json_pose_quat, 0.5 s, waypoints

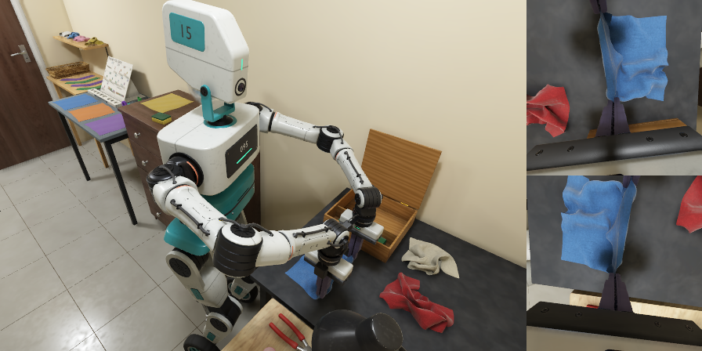R 475 -134 59, -1 0 -100, 95 -30 -1, 2. L 534 51 59, -1 0 -100, -96 30 1, 2. Base. Camera 543 -703 883, -35 74 -58, 91 42 0
{"right": {"position": [0.475, -0.134, 0.059], "rotation": [0.004, -0.805, -0.593, 0.005], "gripper": 0.002}, "left": {"position": [0.534, 0.051, 0.059], "rotation": [0.003, 0.593, -0.805, -0.004], "gripper": 0.002}, "base": [0.000, 0.000, 0.000]}

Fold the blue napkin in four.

{"right": {"position": [0.528, -0.151, 0.033], "rotation": [0.002, -0.805, -0.593, 0.002], "gripper": 0.000}, "left": {"position": [0.588, 0.033, 0.033], "rotation": [0.000, 0.594, -0.804, 0.001], "gripper": 0.000}}
